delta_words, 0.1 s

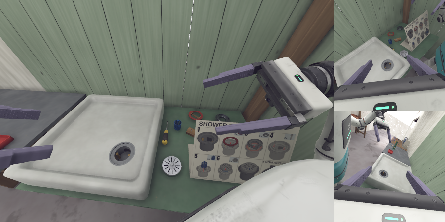R 115 169 215, -93 36 9, -2 -29 96, 128. L -276 188 147, 50 67 55, 73 3 -69, 128. Base. Head -25 42. Camera 621, 0 67 74, 100 0 0

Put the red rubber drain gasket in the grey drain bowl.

R right 0 L down 9 away 8 tipnear 3 ccw 4 tipleft 2 B500500500 E501500
